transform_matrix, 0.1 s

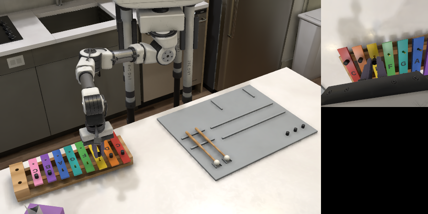R 741 -315 96, -1 -1 -100, 30 -96 1, 13. Base. Camera 1773 -234 1041, -80 12 -59, 15 99 0
matrix: 0.955 0.296 -0.007 0.741 0.296 -0.955 -0.013 -0.315 -0.010 0.010 -1.000 0.096; gripper: 0.013
base: 0.000 0.000 0.000

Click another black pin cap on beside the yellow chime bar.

matrix: 0.955 0.296 -0.007 0.741 0.296 -0.955 -0.013 -0.316 -0.010 0.010 -1.000 0.092; gripper: 0.000
